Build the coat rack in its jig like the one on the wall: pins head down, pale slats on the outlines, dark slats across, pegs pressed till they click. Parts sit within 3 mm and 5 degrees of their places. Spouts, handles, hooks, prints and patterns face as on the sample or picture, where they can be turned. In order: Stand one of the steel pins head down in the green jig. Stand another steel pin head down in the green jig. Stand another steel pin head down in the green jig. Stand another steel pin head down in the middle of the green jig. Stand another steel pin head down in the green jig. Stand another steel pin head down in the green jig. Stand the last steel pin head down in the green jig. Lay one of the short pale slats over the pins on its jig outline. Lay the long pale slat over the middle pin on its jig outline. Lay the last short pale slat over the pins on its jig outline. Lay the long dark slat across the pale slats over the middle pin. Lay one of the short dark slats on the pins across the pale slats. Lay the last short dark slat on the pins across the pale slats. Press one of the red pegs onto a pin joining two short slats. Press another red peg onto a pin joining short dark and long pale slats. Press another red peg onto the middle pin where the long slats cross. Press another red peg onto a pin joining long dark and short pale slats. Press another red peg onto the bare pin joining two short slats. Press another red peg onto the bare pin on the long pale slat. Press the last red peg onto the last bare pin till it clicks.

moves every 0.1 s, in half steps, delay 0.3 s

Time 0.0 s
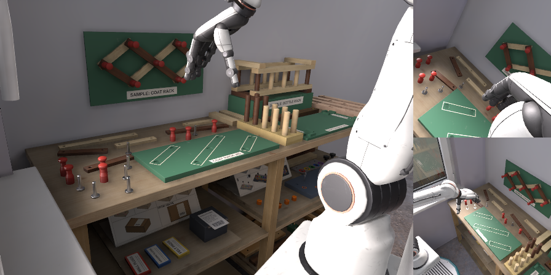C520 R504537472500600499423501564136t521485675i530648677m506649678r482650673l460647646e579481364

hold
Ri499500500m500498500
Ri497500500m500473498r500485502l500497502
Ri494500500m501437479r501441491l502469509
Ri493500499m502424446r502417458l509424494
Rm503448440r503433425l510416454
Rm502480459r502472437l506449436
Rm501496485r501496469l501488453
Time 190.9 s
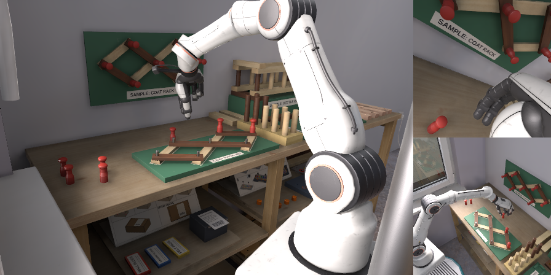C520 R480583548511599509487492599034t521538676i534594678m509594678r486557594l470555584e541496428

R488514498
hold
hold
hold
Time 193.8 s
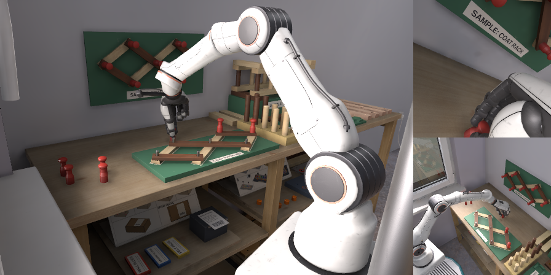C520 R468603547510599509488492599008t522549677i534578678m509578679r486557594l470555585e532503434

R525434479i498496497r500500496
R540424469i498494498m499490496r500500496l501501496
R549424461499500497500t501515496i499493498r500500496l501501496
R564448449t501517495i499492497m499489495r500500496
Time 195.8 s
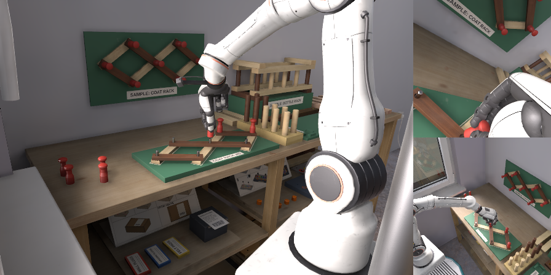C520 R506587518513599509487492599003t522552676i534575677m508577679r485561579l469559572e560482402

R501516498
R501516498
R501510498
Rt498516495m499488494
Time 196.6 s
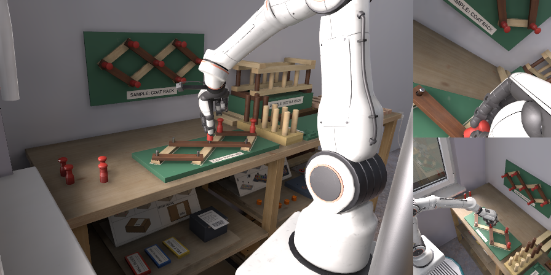C520 R506590519513599510487492599003t522551676i534574677m509577678r485561579l469559572e559482403

R504530497
R502534496
R502536496t502521493i498493498m500488495
R504536497
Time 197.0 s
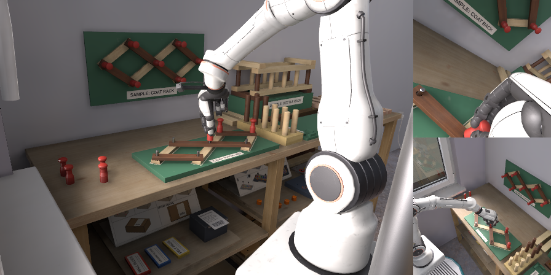C520 R506591519513599510487492599002t522552676i533574677m508577678r485561579l469559572e559482404

R504526497
R503512499
R503498499
hold
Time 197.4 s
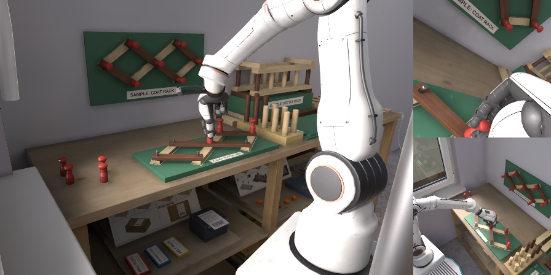C520 R506593518513599511487491599002t522552676i533574677m508577678r485561579l469559572e558483405

R503504499
Rt501518494i498493497m500488494
Rt501520493i498492497
hold
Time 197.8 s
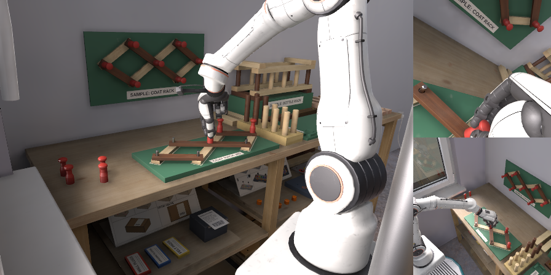C520 R506593518513599510487492599002t522553676i533575677m508577679r485561579l469559572e558483404

hold
R500502500t500510497i499496498m499493497
R500500500t499500500i499500500m500499500
Rt500499500i500501500m500501500
R503500499t500499500i500502500m500502500
Rt500499500i500502500m500502500
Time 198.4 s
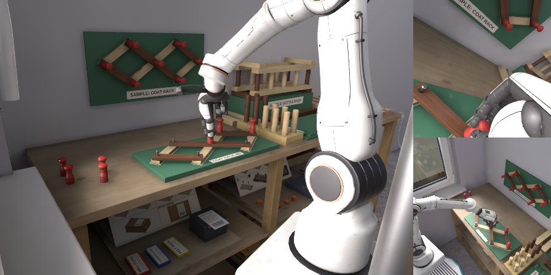C520 R506593518513599510487492599003t523552676i534575677m509578679r485561579l469559572e558483404

Rt500498500i500503500m500503500
Rt500491500i501512501m500511499r500498505l501498505
R501496498t500485499i501516500m500515498l500498505
R500480500t499490500i500514500m500511499r501496506l501497508
R496462498t499497500i499506500m500504500r500498507l500499505
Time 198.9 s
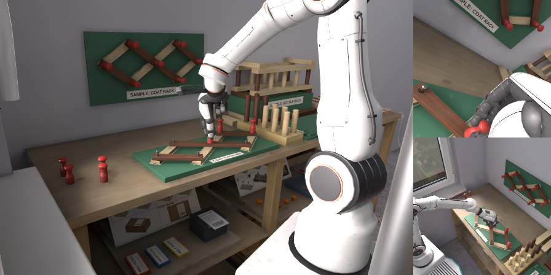C520 R506593518513599509487492599009t522549677i534578678m509581679r485561579l469559572e558483404

R474456486500498500500r500499506l500500504
R447460471500494500500r500501505l501500502
R425468462500486500500r500500503l501500502
R414478458500478500500r500500503l501500502
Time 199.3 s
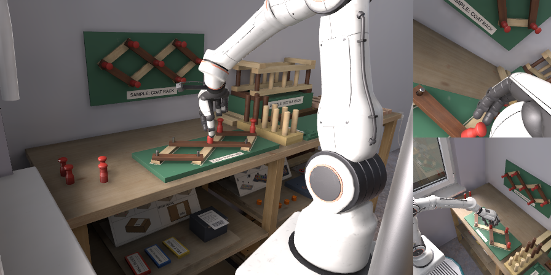C520 R506589518513599510487492599036t521537676i534594678m509595678r486557588l469556580e559482403

R414486458499472502500l500500502
R415488456499466502500l501499501
R418492458497464501500
R418496458496462503500
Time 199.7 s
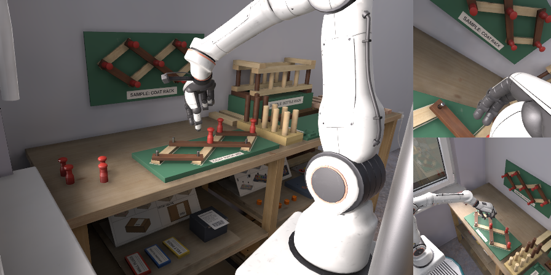C520 R491582511512599511477492597035t521538676i534594678m509594678r486557593l469556583e559482400

R419498460498464504500
R419498460498464504500
R422500460498464504500
R420500459498464504500
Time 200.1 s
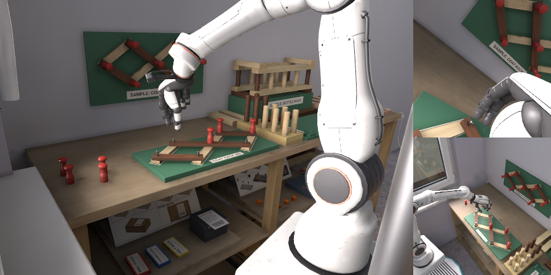C520 R472581502509599513453493588035t521538676i534594678m509594678r486557594l470555584e557482400

R420498459498464504500
R419500460498464504500
R419500460498464504500
R419500460498464504500
